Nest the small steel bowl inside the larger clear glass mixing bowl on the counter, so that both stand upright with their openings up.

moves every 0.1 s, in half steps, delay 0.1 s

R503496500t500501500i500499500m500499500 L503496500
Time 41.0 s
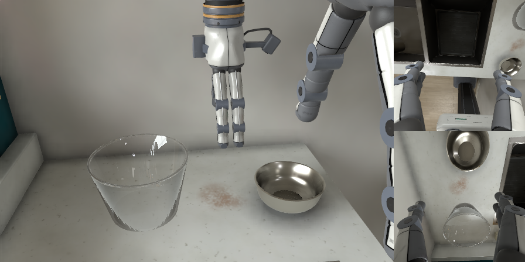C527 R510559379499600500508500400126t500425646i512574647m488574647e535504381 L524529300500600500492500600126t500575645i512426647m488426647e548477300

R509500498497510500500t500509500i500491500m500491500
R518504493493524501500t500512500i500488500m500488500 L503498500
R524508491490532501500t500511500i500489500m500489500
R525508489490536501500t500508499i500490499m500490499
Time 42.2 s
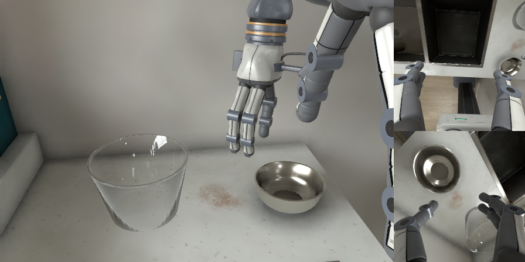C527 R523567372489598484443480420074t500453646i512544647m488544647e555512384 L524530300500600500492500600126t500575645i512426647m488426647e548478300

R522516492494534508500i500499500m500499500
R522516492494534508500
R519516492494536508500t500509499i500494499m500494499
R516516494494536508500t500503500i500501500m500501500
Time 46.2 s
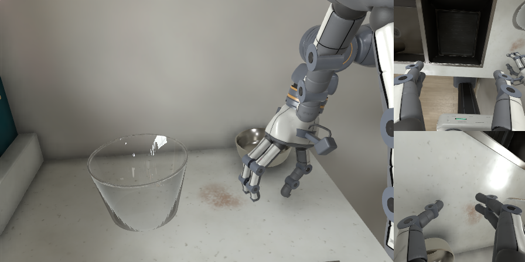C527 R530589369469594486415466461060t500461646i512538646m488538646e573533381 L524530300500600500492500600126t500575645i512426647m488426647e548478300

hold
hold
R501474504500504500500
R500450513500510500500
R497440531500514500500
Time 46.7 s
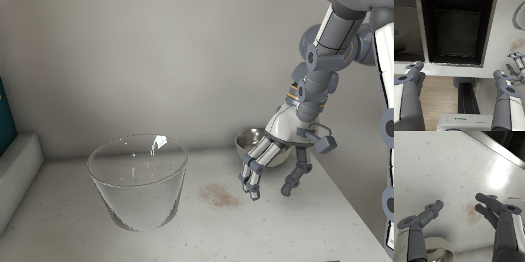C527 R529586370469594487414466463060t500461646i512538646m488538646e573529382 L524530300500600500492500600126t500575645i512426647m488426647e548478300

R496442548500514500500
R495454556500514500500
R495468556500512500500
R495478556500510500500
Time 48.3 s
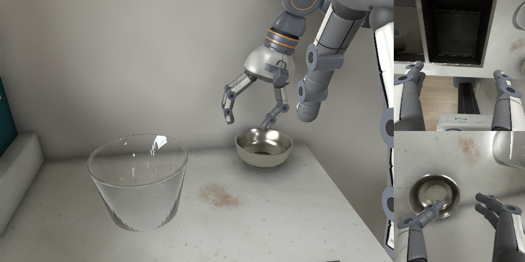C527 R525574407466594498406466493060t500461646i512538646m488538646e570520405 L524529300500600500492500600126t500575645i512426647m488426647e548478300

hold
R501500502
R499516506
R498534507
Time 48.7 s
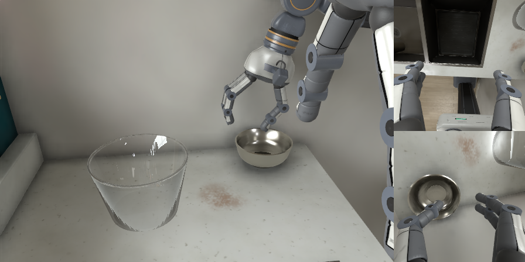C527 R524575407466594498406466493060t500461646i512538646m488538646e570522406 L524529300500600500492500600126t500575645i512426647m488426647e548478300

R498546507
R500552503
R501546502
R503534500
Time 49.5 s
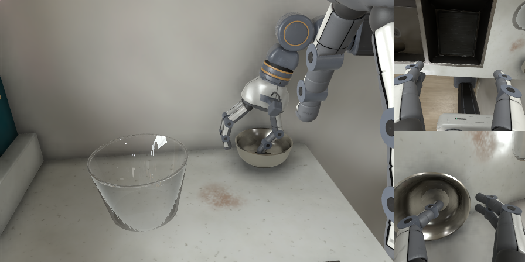C527 R524589408466594498406466493060t500461646i512538646m488538646e569533407 L524530300500600500492500600126t500575645i512426647m488426647e548478300

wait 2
Rt500515501i500489501m500489501
Rt500517500i500493503m500493503
Rt500521496i500493502m500493502
Rt500521494i500491501m500491501
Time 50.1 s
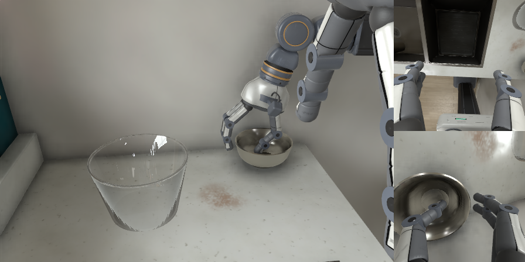C527 R524589408466594498406466493041t500474646i512532648m488532648e569533407 L524530300500600500492500600126t500575645i512426647m488426647e548478300

Rt500519494i500489500m500489500
Rt500516496i500489500m500489500
Rt500515495i500489499m500489499
Rt500514495i500488499m500488499
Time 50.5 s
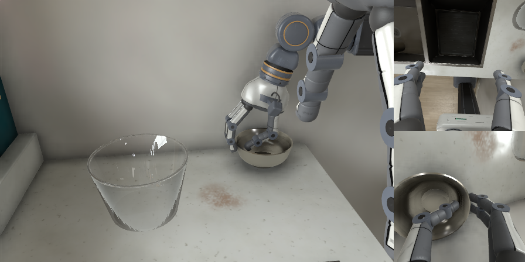C527 R524589408466594498406466493009t500495640i512521649m488521649e569533407 L524530300500600500492500600126t500575645i512426647m488426647e548478300

Ri500488498m500488498
Rt500508497i500488498m500489498
Rt500510497i500487496m500487496
Rt500512496
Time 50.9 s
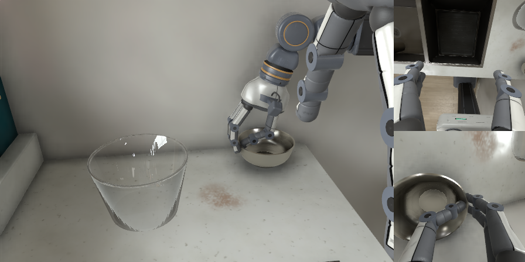C527 R524589408466594498406466493000t500503638i512515649m488515649e569532407 L524529300500600500492500600126t500575645i512426647m488426647e548478300

R502494499t500512496
R497474497t500513493
R491450495t500513492
R478430487500500503500
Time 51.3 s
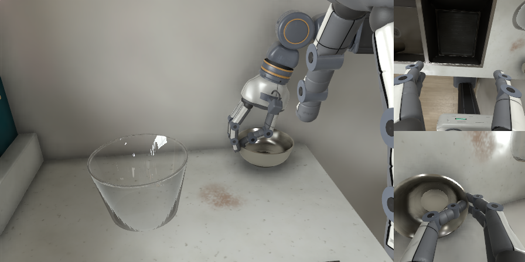C527 R523586408466594498406466493000t500505640i512517650m488516650e568528406 L524530300500600500492500600126t500575645i512426647m488426647e548478300

R468420477499500506500
R454422470499498508500
R445428465499498511500
R440436459499500511500
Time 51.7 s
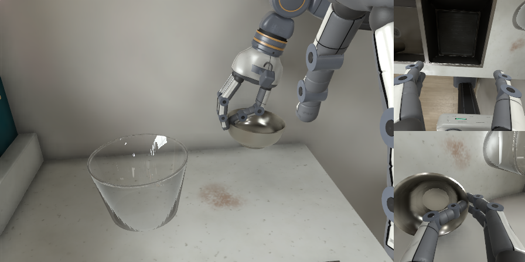C527 R514570402462592497408462492000t500505639i512517650m488517650e561516402 L524529300500600500492500600126t500575645i512426647m488426647e548478300

R436442457499500514500
R432448455498498517500
R430454454498498517500
R428460451498498517500
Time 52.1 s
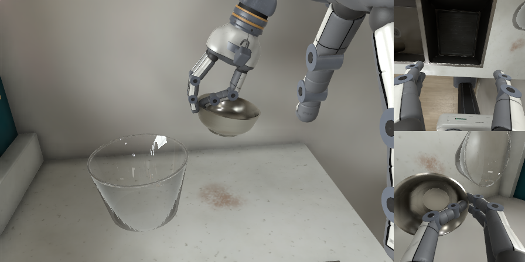C527 R500558393452588496413452492000t500505640i512517650m488517650e552509394 L524530300500600500492500600126t500575645i512426647m488426647e548478300

R425466451500498518500
R425472451498498517500
R424476449497498515500
R424482449497500513500
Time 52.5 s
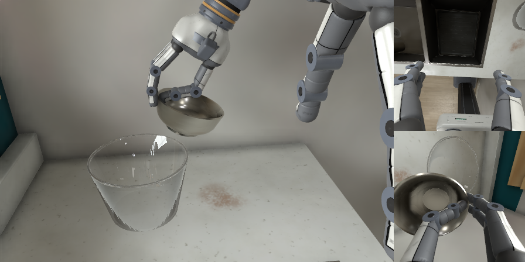C527 R482552382442582494419442491000t500505640i512517650m488517650e540507386 L524530300500600500492500600126t500575645i512426647m488426647e548478300

R428488451499500508500
R440492459499500506500
R453496469
R476498484500500503500
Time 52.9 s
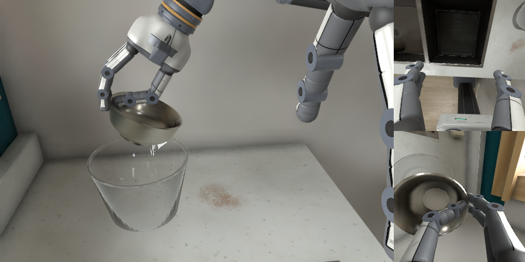C527 R467550372438578494422438492000t500505640i512517650m488517650e528507378 L524530300500600500492500600126t500575645i512426647m488426647e548478300

R493498495
R502496499
hold
hold
hold
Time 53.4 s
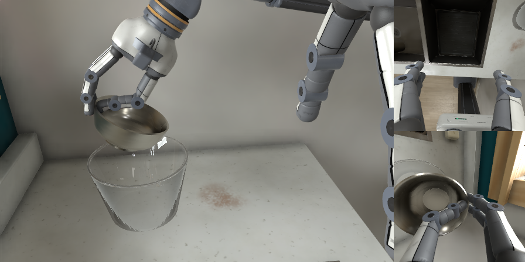C527 R465550370437578494423437492000t500505640i512517650m488517650e528508377 L524529300500600500492500600126t500575645i512426647m488426647e548477300

R504518499
R506540498
R506558498
R506570498
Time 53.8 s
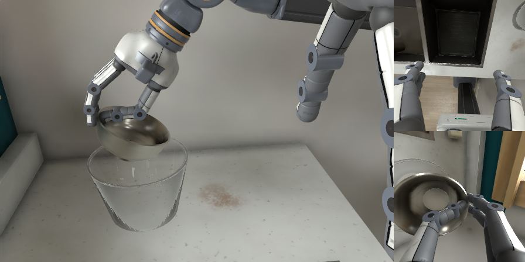C527 R465558370437578494423437492000t500505640i512517650m488517650e528515377 L524530300500600500492500600126t500575645i512426647m488426647e548478300

R506576498500498497500
R506576498
R506566501
R506554501
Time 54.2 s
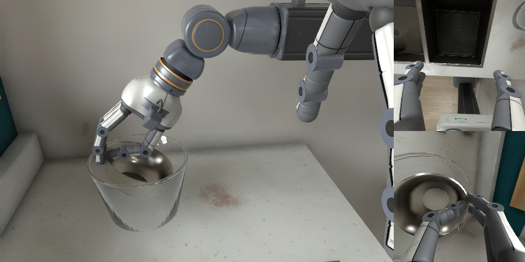C527 R466575370438578493422438491000t500505640i512517650m488517650e529528377 L524530300500600500492500600126t500575645i512426647m488426647e548478300

R503538500
R503526500
R503512500
hold
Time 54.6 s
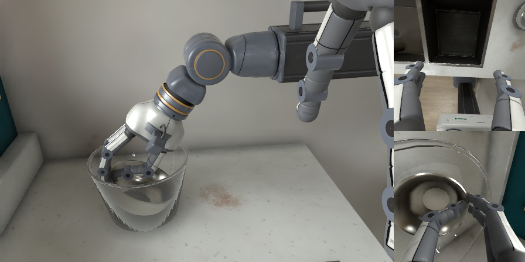C527 R466582370438578493422438491000t500505639i512517650m488517650e529534377 L524530300500600500492500600126t500575645i512426647m488426647e548477300

hold
Rt500493503i500499500m500499500
Rt500485505i500499500m500499500
Rt500485505m500499500
Rt500485504i500499500
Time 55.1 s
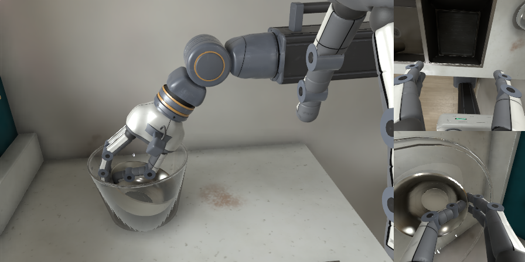C527 R466582370438578493422438491003t500497643i512518650m488517650e529534377 L524530300500600500492500600126t500575645i512426647m488426647e548478300

Rt500493502
Rt500500499
Rt500504499
hold
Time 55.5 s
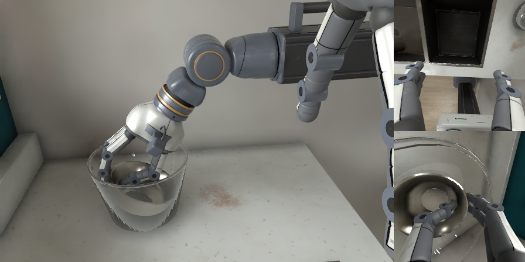C527 R466582370438578493422438491012t500489645i512518650m488517650e529534377 L524530300500600500492500600126t500575645i512426647m488426647e548478300

hold
R504486499t500501500i500499500m500499500
R507470499t500498500i500499500m500499500
R511454501t500496500i500502500m500502500
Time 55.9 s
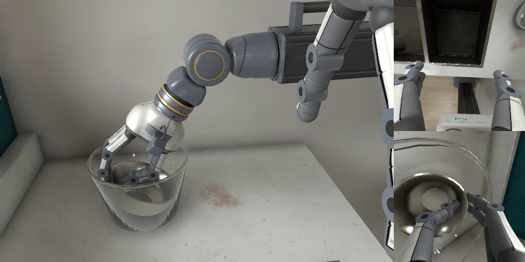C527 R466580369438578493422438491008t500492644i512517650m488517650e529532377 L524530300500600500492500600126t500575645i512426647m488426647e548478300

R517442502t500495501i500504500m500504500
R527428504t500490500i500508498m500508498
R535418505t500483501i500512497m500512497
R546418506501500494500t500476501i500516497m500517497
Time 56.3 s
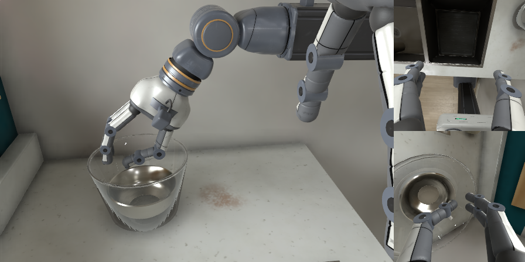C527 R471567370438578493422438491020t500484645i512522649m488521649e534520378 L524530300500600500492500600126t500575645i512426647m488426647e548478300

R556422505501500489500t500476501i500518498m500518498
R562434506501500486500t500485500i500513499
R563448507501500486500i500507499
R558462507501500489500
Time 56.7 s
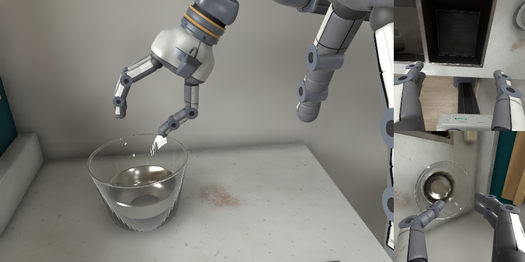C527 R483552371445583494417444491062t500460646i512539647m488539647e542506379 L524530300500600500492500600126t500575645i512426647m488426647e548478300

R546474506t500499500
R528486503500500497500
hold
hold
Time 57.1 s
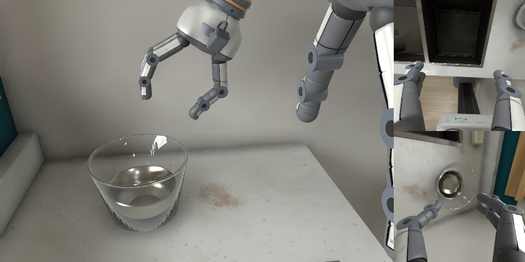C527 R491548372448585494415448490065t500459645i512541647m488541647e547502379 L524530300500600500492500600126t500575645i512426647m488426647e548478300

Rm500499500
hold
hold
hold
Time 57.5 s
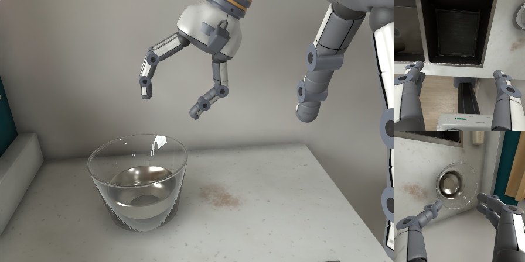C527 R491548372448585494415448490065t500459645i512541647m488541647e546502379 L524530300500600500492500600126t500575645i512426647m488426647e548478300

hold
hold
hold
hold
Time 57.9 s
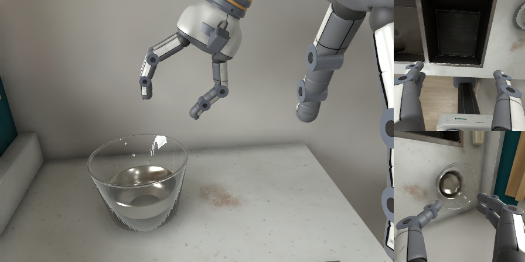C527 R491548372448585494415448490065t500459645i512541647m488540647e546502379 L524530300500600500492500600126t500575645i512426647m488426647e548478300

hold
hold
hold
hold
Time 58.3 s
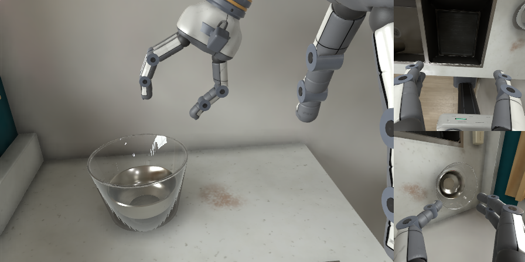C527 R491548372448585494415448490065t500459645i512541647m488540647e546502379 L524530300500600500492500600126t500575645i512426647m488426647e548478300

done
